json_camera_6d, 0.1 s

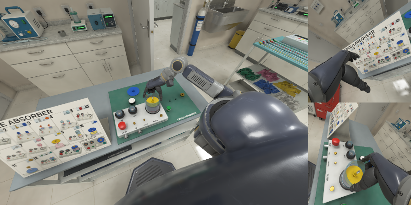R -9 -30 606, -4 72 70, -98 -17 11, 61, tips 15 -4 125, 15 99 126, 6 45 63, -10 43 56, -22 42 50. L -464 197 252, 0 59 81, 50 70 -51, 96, tips 15 12 123, 21 -106 124, 4 -106 125, -13 -107 122, -28 -104 102. Base. Head -30 54. Camera 629, 0 -59 -81
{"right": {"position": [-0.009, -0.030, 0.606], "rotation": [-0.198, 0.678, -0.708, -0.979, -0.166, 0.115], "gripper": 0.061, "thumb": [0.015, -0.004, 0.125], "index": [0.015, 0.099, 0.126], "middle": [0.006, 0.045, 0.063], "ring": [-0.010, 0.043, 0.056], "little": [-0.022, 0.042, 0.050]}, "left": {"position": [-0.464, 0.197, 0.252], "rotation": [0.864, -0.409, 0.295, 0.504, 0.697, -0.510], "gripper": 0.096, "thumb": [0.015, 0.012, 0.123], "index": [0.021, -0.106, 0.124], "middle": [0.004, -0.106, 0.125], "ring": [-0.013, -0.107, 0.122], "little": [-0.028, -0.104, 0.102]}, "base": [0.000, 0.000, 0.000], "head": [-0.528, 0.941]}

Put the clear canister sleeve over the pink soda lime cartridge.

{"right": {"position": [-0.010, -0.030, 0.605], "rotation": [-0.198, 0.678, -0.708, -0.979, -0.166, 0.115], "gripper": 0.046, "thumb": [0.015, 0.007, 0.126], "index": [0.015, 0.091, 0.127], "middle": [0.006, 0.045, 0.063], "ring": [-0.011, 0.043, 0.056], "little": [-0.022, 0.042, 0.051]}, "left": {"position": [-0.464, 0.197, 0.252], "rotation": [0.864, -0.408, 0.296, 0.504, 0.697, -0.510], "gripper": 0.096, "thumb": [0.015, 0.012, 0.123], "index": [0.021, -0.106, 0.124], "middle": [0.004, -0.106, 0.125], "ring": [-0.013, -0.107, 0.122], "little": [-0.028, -0.104, 0.102]}, "base": [0.000, 0.000, 0.000], "head": [-0.528, 0.941]}
